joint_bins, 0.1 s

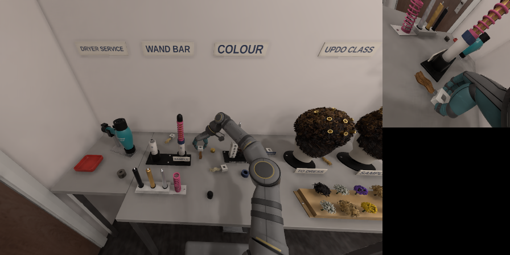R joints 25 67 73 51 -27 78 -71, 578 126 46, 1 0 -100, -2 100 0, 25, tips 13 21 104, 18 58 105, 4 59 105. Torso joints 348. Base. Camera 28 162 577, 82 3 -58, 3 -100 0

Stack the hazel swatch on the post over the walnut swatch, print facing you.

142 111 126 154 129 104 158 34 128 128 128 128 128 128 128 128 128 128 128 128 128
